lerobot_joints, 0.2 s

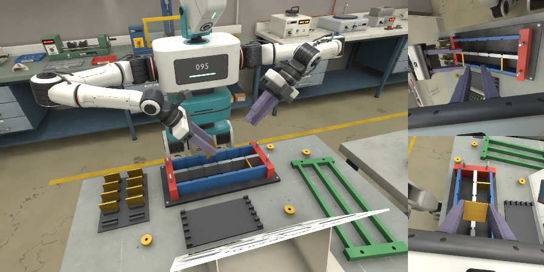R joints 102 54 -104 130 -77 41 -15, 351 -25 971, 5 66 -75, 100 -7 0, 55. L joints 107 72 -92 129 124 -62 57, 346 122 1046, 3 -65 -76, -5 76 -65, 23. Torso joints 344. Base. Camera 951 -176 1464, -79 17 -59, 24 97 -4
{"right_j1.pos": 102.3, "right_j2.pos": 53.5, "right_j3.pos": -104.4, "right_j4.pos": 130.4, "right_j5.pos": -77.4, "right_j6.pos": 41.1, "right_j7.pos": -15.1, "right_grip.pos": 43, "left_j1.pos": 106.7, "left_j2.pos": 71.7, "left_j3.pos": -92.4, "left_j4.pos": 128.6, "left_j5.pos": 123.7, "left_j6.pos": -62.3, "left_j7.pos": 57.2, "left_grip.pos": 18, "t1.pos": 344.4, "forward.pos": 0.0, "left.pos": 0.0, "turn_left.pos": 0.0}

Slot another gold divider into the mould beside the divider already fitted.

{"right_j1.pos": 98.5, "right_j2.pos": 51.3, "right_j3.pos": -103.5, "right_j4.pos": 129.7, "right_j5.pos": -76.5, "right_j6.pos": 37.9, "right_j7.pos": -19.5, "right_grip.pos": 35, "left_j1.pos": 103.1, "left_j2.pos": 70.0, "left_j3.pos": -92.2, "left_j4.pos": 129.3, "left_j5.pos": 124.9, "left_j6.pos": -57.1, "left_j7.pos": 53.6, "left_grip.pos": 18, "t1.pos": 344.4, "forward.pos": 0.0, "left.pos": 0.0, "turn_left.pos": 0.0}
